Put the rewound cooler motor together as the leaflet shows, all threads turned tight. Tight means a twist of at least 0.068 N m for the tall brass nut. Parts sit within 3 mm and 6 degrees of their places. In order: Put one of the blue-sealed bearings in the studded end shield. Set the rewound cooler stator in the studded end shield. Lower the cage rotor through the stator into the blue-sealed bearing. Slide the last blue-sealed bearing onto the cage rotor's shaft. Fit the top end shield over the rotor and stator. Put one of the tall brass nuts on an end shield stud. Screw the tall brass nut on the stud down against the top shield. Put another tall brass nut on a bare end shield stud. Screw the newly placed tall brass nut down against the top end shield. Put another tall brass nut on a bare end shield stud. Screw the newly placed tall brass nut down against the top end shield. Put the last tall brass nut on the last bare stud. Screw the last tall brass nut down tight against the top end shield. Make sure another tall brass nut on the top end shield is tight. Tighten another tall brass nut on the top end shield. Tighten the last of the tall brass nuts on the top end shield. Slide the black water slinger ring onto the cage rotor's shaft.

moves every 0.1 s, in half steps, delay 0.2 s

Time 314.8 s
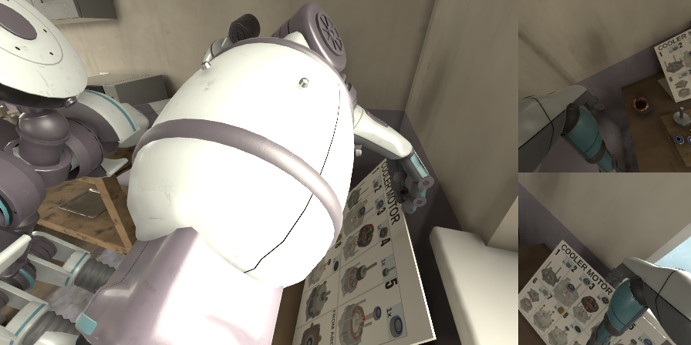C531 R539562333500600500600500493119t521486652i530630654m506630654e467546235 L515552467500600500400500507119t522514652i530370654m506370654e419568526

hold
R500496500e502506502 L500496500
R498486500e508516508 L498486500e504492496
R498472500e509516514 L498472500e506486496
R500460500e509508518 L498462500e508478494
R500450500e509496520 L500450500e512470492
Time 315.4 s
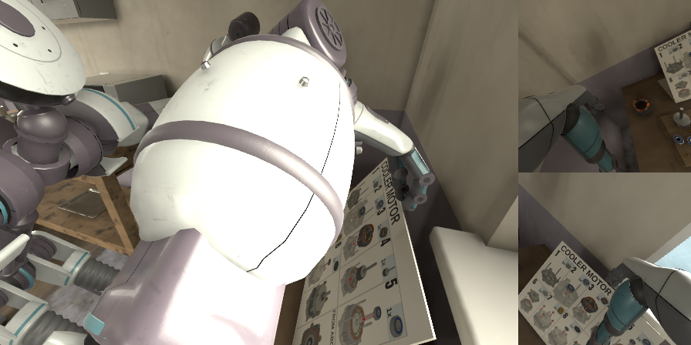C531 R539560333500600500600500493119t521486652i530630654m506630654e467547236 L515550467500600500400500507119t522514652i530370654m506370654e419568526

R498448502e507490520 L500448500e514468491
R500452500e503484516 L500450500500500498500e510466492
R500454500500500498500e501480514 L500454500e504464494
R500452500e501476514 L500454500e504460496
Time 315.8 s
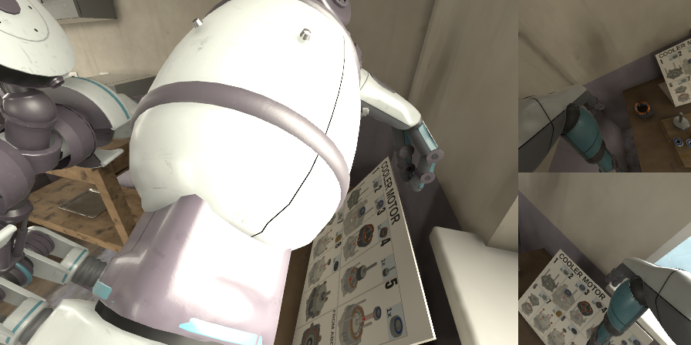C531 R539550333500600500600500493119t521486652i530630654m506630654e469547240 L514540467500600499400500507119t522514652i530370654m506370654e422562524

R500456500e501476514 L500456500e506462496
R500460500e502476512 L500458500e506466496
R500468500e502480510 L500466500e502470496
R500464500e502478512 L500466500e502470496
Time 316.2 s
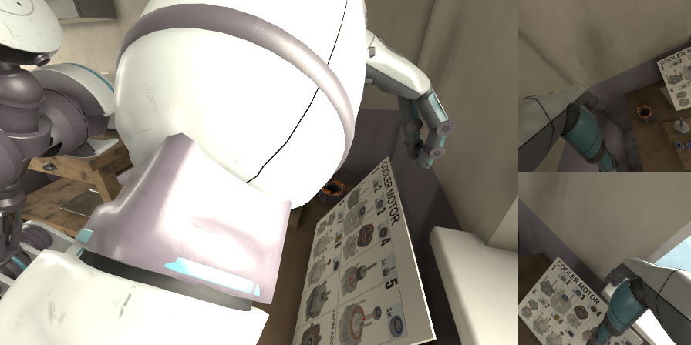C531 R539541332500600500600500493119t521486652i530630654m506630654e469542243 L514530467501600499400501507119t522514652i530370654m506370654e423555523

R500464500e500476512 L500464500e502466496
R500458500e500472512 L500458500e502462496
R500458500e500472512 L500458500e500460496
R500458500e499472514 L500456500e500460496
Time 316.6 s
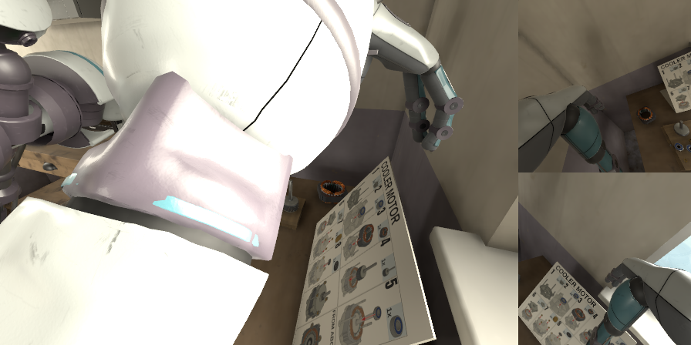C531 R539533333501600500600499493119t521486652i530630654m506630654e469538245 L514523467501600499400501507119t522514652i530370654m506370654e424548522

R500456500e499472516 L500454500e500456496
R500456500e499472516 L500456500e500456496
R500460500e499478518 L500460500e500460496
R502468500e497484518 L500468500e498464496
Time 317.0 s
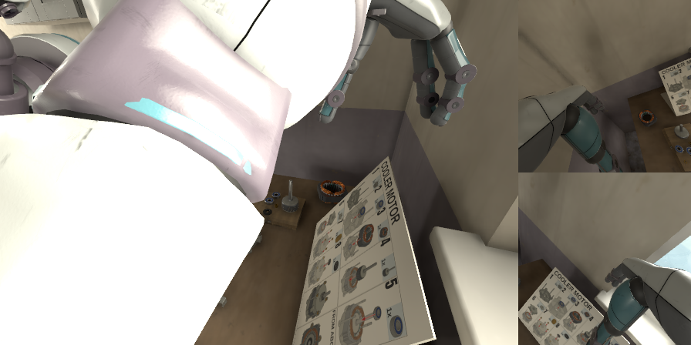C531 R539525332501600500600499493119t521486652i530630654m506630654e469532247 L514515467501600499400501507119t522514652i530370654m506370654e424540521

R502480500e493490516 L502480500500500502500e490466498
R502496500498500502500e497506516
R502504500e502512512 L502502500
hold
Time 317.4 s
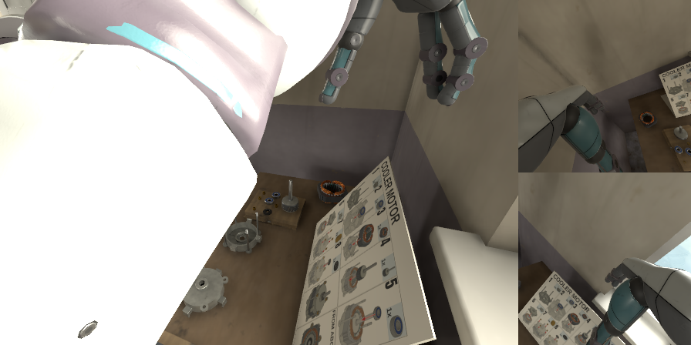C531 R539518332500600500600500493119t521486652i530630654m506630654e468529250 L514508467501600499400501507119t522514652i530370654m506370654e423532521

hold
hold
hold
B497503497
